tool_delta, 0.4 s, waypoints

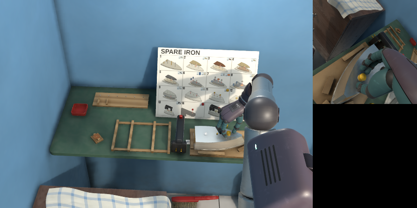R 288 1093 1036, 1 100 0, -96 1 -29, 26, tips 15 26 125, 24 67 125, 6 68 125, -10 40 65, -21 39 59. Base. Camera 2014, 0 67 74, 100 0 0

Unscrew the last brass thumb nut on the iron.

R500500500499500619501t500499500i500500500m500500500r500500500l500499500 B500500500
